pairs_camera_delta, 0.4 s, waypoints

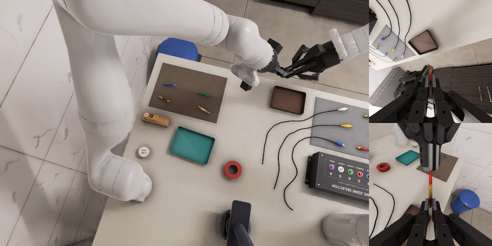R 347 -169 857, -78 33 53, -23 -94 24, 6. L 277 -167 796, 58 6 81, -62 -61 49, 4. Camera 903, 0 -30 -95

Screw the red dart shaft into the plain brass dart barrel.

R: position x=+0 y=+0 z=+0 rotation rx=+0.0 ry=+0.1 rz=-0.1 grip=-6 | L: position x=+0 y=+0 z=+0 rotation rx=+24.8 ry=+2.8 rz=+35.0 grip=-4
